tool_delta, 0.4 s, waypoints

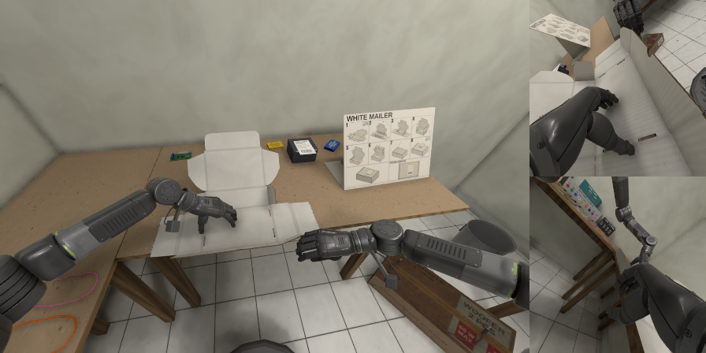R 136 560 262, -52 84 12, -85 -51 -11, 36, tips 15 21 125, 22 73 126, 4 72 125, -12 73 122, -27 75 109. L -153 555 364, 1 100 1, -96 1 -29, 90, tips 15 6 125, 21 -99 125, 3 -100 125, -12 -100 121, -28 -98 106. Base. Head -10 38. Camera 1351, 1 67 74, 100 -1 0

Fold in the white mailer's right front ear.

R438533505510504497499t500500500i499500500m500500501r500501500l500500500 L501501507499501500498t501497500m501500501r500500500l500499499 B500500500 E500500
